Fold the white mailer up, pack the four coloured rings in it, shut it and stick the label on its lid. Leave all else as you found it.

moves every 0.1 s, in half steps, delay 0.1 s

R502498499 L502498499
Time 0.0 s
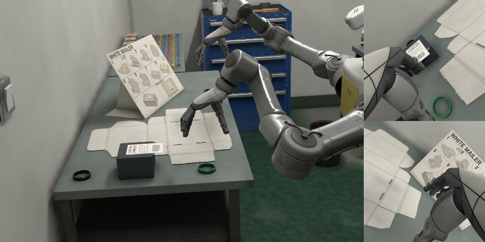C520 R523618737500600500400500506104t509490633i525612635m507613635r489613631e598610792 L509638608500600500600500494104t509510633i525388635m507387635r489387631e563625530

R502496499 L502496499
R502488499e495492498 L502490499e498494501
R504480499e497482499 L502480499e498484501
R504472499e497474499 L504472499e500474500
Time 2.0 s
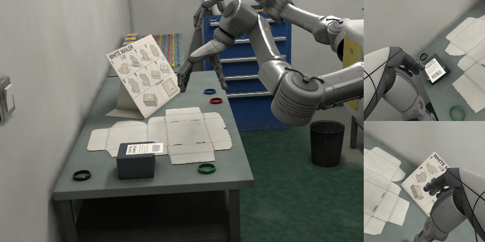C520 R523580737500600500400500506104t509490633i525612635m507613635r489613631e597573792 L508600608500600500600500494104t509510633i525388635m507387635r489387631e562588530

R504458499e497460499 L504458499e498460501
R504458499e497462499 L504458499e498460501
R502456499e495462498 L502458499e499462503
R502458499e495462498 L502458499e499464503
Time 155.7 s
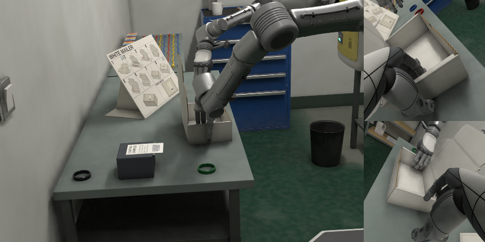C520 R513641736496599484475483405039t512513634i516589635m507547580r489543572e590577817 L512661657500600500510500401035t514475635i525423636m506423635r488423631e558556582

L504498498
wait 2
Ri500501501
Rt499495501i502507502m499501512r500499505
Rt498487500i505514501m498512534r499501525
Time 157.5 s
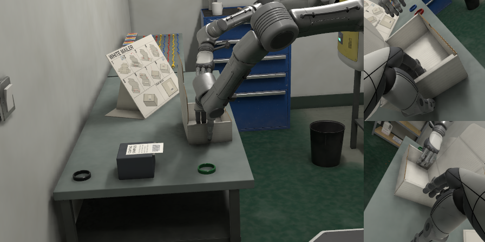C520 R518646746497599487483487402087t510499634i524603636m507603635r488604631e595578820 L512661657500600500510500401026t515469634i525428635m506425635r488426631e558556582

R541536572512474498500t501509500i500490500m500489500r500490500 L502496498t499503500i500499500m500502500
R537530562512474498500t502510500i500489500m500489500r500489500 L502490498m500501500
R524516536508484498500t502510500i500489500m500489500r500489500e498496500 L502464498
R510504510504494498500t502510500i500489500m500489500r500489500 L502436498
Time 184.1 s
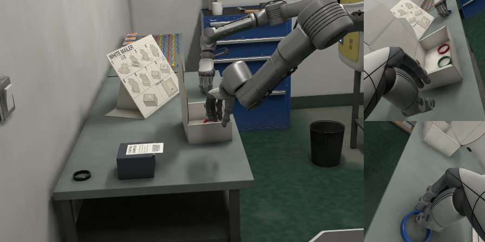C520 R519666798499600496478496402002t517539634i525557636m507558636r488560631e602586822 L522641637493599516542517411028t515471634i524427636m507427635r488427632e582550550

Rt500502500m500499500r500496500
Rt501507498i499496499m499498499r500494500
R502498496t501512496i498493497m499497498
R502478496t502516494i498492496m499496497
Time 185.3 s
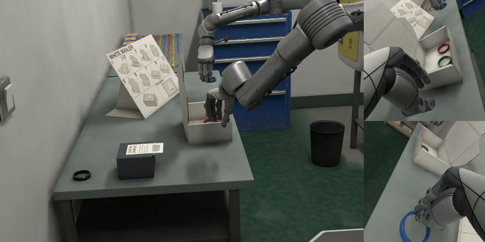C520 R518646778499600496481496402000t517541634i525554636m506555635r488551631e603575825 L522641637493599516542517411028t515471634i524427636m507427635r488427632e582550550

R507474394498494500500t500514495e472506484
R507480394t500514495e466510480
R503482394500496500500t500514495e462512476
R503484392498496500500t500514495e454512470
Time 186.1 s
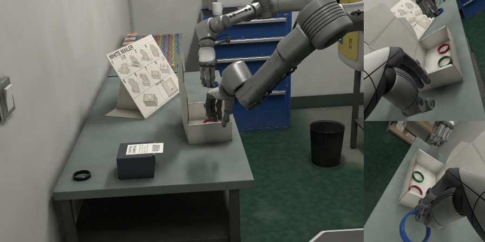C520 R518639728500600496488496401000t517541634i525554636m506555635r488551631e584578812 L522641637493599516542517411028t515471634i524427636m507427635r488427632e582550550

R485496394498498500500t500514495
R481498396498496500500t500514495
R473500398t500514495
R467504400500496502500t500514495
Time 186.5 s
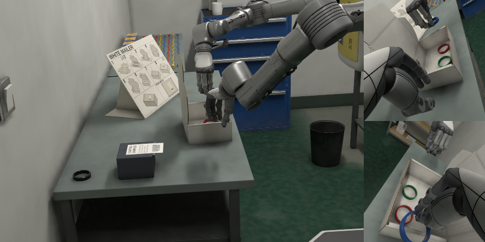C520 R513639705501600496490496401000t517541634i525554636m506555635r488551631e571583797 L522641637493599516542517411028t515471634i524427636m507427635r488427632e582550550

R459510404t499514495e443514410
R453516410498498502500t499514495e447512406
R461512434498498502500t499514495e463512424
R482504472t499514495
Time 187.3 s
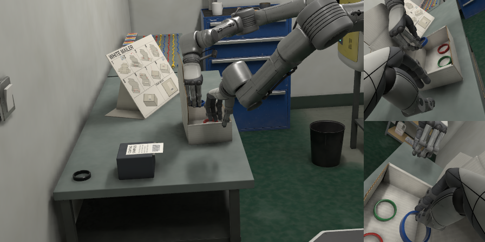C520 R503642685500600495492495400000t517541634i525554636m506555635r488551631e560585778 L522641637493599516542517411028t515471634i524427636m507427635r488427632e582550550

Rt499514495
R500500504t499514495
Rt499514495
Rt498514495
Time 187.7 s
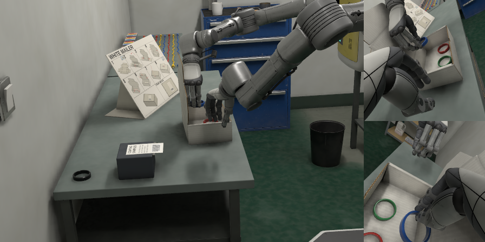C520 R503642685500600495492495400000t517541634i525554636m506555635r488551631e560586778 L522641637493598516542517411028t515471634i524427636m507427635r488427632e582550550

Rt498514495
Rt498514495
R502502502t498514495
R502532498t498514495
R502566496t498514495
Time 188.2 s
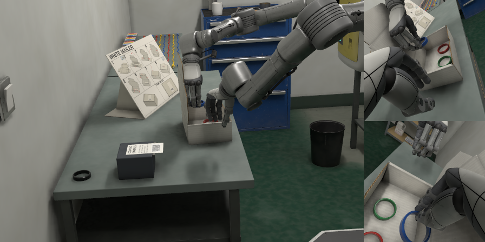C520 R503642685500600495492495400000t517541634i525554636m506555635r488551631e560586778 L522641637493599516542517411028t515471634i524427636m507427635r488427632e582550550

R502578496t498514495m500496498
R502574500t498514495
R504562500t498514495
R504550502t498514495
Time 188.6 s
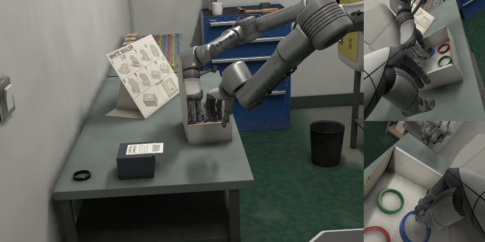C520 R503660684500600495492495400000t517541634i525554636m507555635r488551631e562596774 L522641637493599516542517411028t515471634i524427636m507427635r488427632e582550550

R504526500t498514495
R502508502t498514495
Rt498514495
Rt497514495
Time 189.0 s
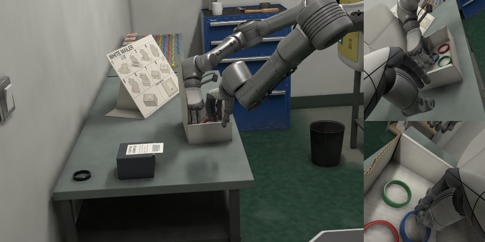C520 R503665684500600495492495400000t517541634i525554636m507555635r488551631e563599773 L522641637493599516542517411028t515471634i524427636m507427635r488427632e582550550

Rt497514495
Rt497514495
Rt498508498i499495498m500498499
R502496502t500501500i500499500m500499500
R502494502t500499500i500501500m500501500r500501500
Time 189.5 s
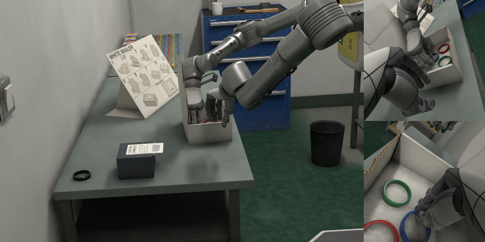C520 R503665684500600495492495400000t517541634i525554636m507556635r488551631e563599773 L522641637493599516542517411028t515471634i524427636m507427635r488427632e582550550

hold
R502494502i500501500m500501500r500502500
Rt500500499i500502500m500502500r500502500
R504478500t499496500i500505500m500505500r500505500
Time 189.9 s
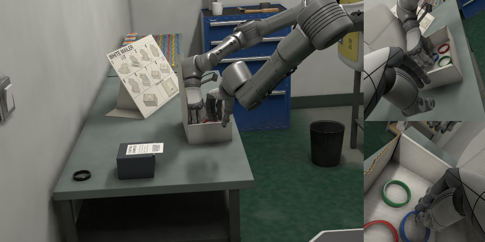C520 R503665685500600496492496400001t517539635i525556636m507557636r488553631e563598773 L522641637493599516542517411028t515471634i524427636m507427635r488427632e582550550

R504442500t499491499i500512500m500509499r500509500e490466508
R502414502t498490500i500513500m500511500r500515500
R502404502t498491500i500512500m500511500r500516500
R504424502t499495500
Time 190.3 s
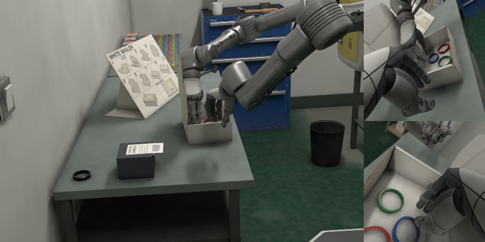C520 R503654684499600495492495400018t515532634i525566636m507565635r488562631e561592776 L522641637493599516542517411028t515471634i524427636m507427635r488427632e582550550

R502462502t500499500
R502490500t500501500
hold
hold
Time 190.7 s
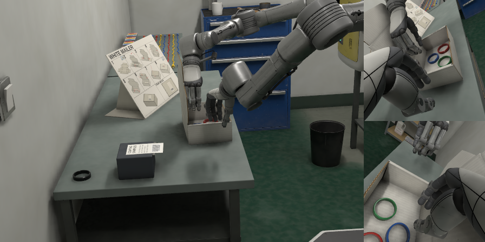C520 R503644684500600496492496400028t515528634i525573636m507572635r488573631e560587777 L522641637493599516542517411028t515471634i524427636m507427635r488427632e582550550

hold
R504498502
hold
R504498502
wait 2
R536478522498506500500 L500454508
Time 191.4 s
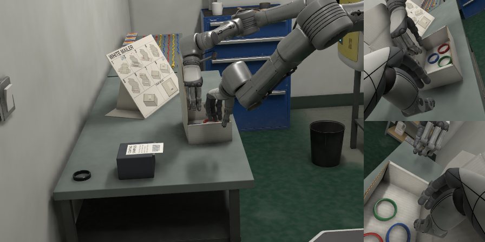C520 R503644684500600495492495400028t515528634i525573636m507573635r488573631e560587777 L522641637493599516542517411028t515471634i524427636m507427635r488427632e582550550

R566452543496512502500 L498408516498500500500
R564428552496516502500 L498390524
R546416550496516500500e529454564 L498392528
R526406542496514500500 L492398526498500498500
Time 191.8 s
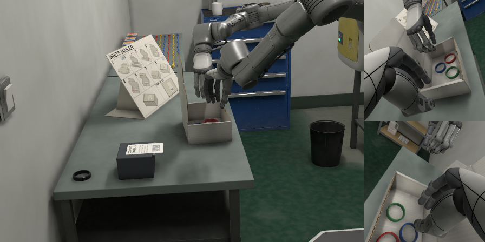C520 R514632693498600493483493402028t515528634i525573636m507573635r488573631e567583791 L521623640493599515542517411028t515471634i524427636m507427635r488427632e583536553

R512402536496514500500 L490400524498500498500
R506400532496514500500 L490398522e508424536
R504398530496514500500 L494396522498500500500e512430534
R504398530496514500500 L496396524496502500500
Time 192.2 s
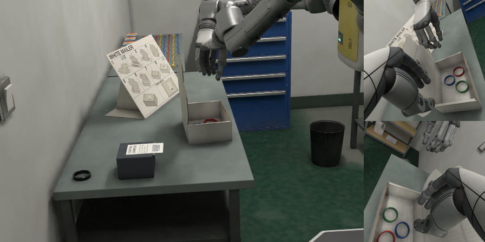C520 R516608701496599490471489405028t515528634i525573636m507573635r488573631e573568803 L518598646493599514543515411028t515471634i524427636m507427635r488427632e586513561

R504398532498514500500 L496404522
R508400536496516500500 L498440514e506472520
R512410536496516500500 L500480504e496498506
R508446520498510500500 Le494504502
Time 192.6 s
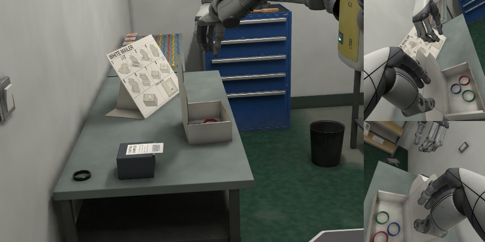C520 R517589708494599488461487409028t515528634i525573636m507573635r488573631e577560807 L518584649494599513542514410028t515471634i524427636m507427635r488427632e589504566

R504482504
hold
hold
hold
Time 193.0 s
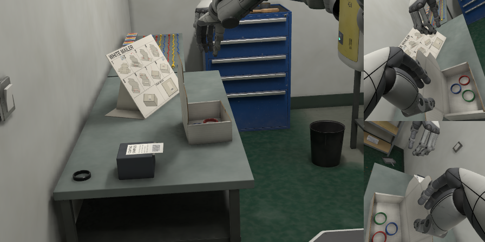C520 R517585709494599487459486410028t515528634i525573636m507573635r488573631e579556809 L517585649494599513542514410028t515471634i524427636m507427635r488427632e589505566

hold
R504498500
L504498502
L504498502
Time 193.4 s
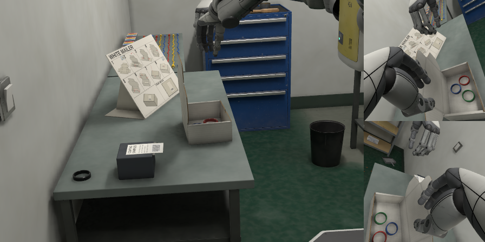C520 R518585710494599487459486410028t515528634i525573636m507573635r488573631e579556809 L518585649494599513542514410028t515471634i524427636m507427635r488427632e589504566

hold
hold
hold
B501506493
B503515481
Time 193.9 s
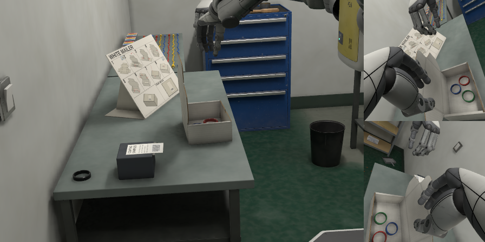C520 R518585710494599487458486410028t515528634i525573636m507573635r488573631e580556809 L517584650494599513541514410028t515471634i524427636m507427635r488427632e588504566

B506526467
B509536456
B511544445
B513550437
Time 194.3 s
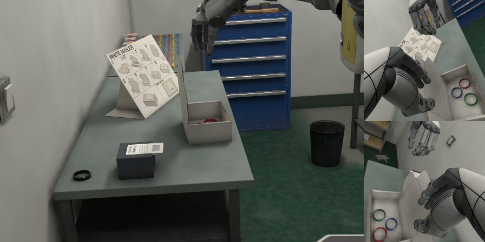C520 R519585714493599488447486416028t515528634i525573636m507573635r488573631e593556804 L511585655495599513529514405028t515471634i524427636m507427635r488427632e570505562

B515555431
B516558427
B516558426
B516556428
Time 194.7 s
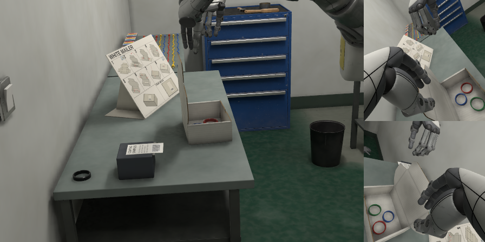C520 R522585721490599490430486430028t515528634i525573636m507573635r488573631e615556793 L501585665499599514508514401028t515471634i524427636m507427635r488427632e538504562

B514552433
B512547440
B510540449
B508532460
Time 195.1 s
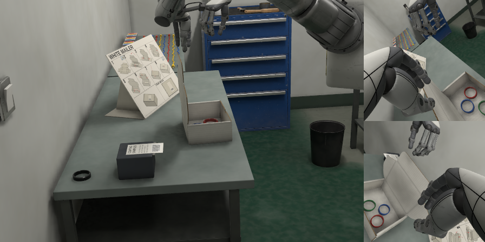C520 R526585726489599492418486444028t515528634i525573636m507573635r488573631e631556780 L495585675501599514489514402028t515471634i524427636m507427635r488427632e513504567

B505522473
B503511486
hold
hold
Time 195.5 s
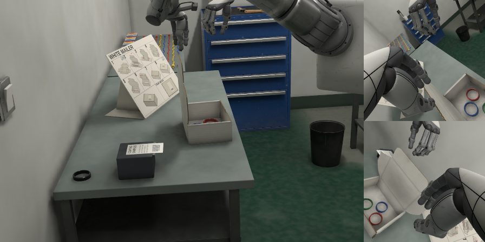C520 R527585728488599493415486449028t515528634i525573636m507573635r488573631e635556776 L493585678502599514484514402028t515471634i524427636m507427635r488427632e505504569

hold
hold
hold
hold
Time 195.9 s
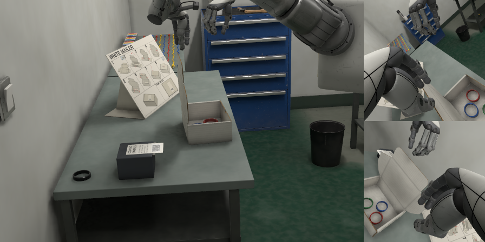C520 R528585729488599493415486449028t515528634i525573636m507573635r488573631e635556776 L494584679502599514484514402028t515471634i524427636m507427635r488427632e505504569

hold
hold
L499498496
L471506474499496503500e491522482
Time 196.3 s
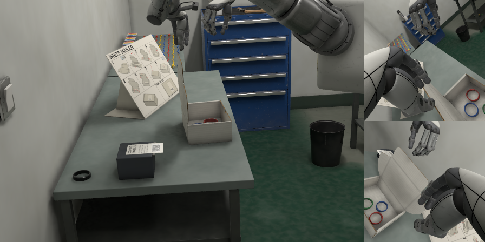C520 R527585728488599493415486449028t515528634i525573636m507573635r488573631e635556776 L494585678502599514484514402028t515471634i524427636m507427635r488427632e505504569

L438514450498492504500e484540462
L423522439499490506500e480552456
L425530439497490507500e481552457
L429536441496490505500
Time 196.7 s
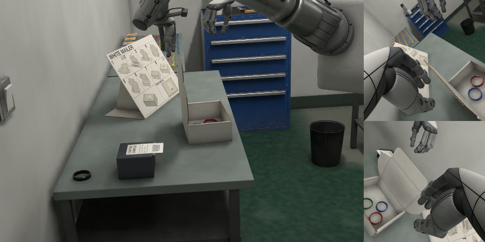C520 R527584728488599493415486449028t515528634i525573636m507573635r488573631e635556776 L478590667497599512490512401028t515471634i524427636m507427635r488427632e502514559

L432538445496492505500
L436540447497492507500
L437544446497492507500
L437548446497492507500
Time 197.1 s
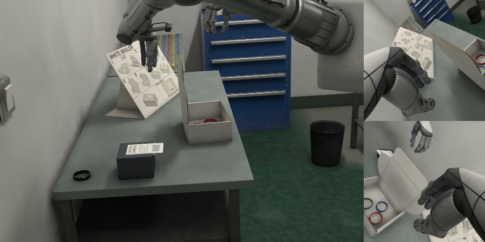C520 R527585728488599493415486449028t515528634i525573636m507573635r488573631e635556776 L463599654493599510496510401028t515471634i524427636m507427635r488427632e501522553

L435550447499492506500
L437550446498492504500
L438550447496492505500
L441552448497492507500
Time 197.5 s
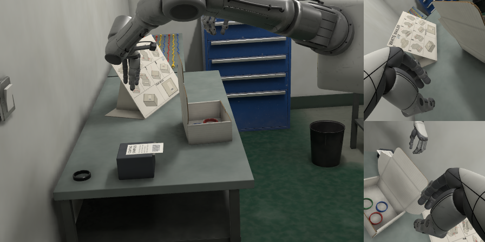C520 R527585728488599493415486449028t515528634i525573636m507573635r488573631e635556776 L449610644490599508501508400028t515471634i524427636m507427635r488427632e499528550

L441554448499492506500
L441554448499492506500
L442556450497492507500
L444558449497494507500
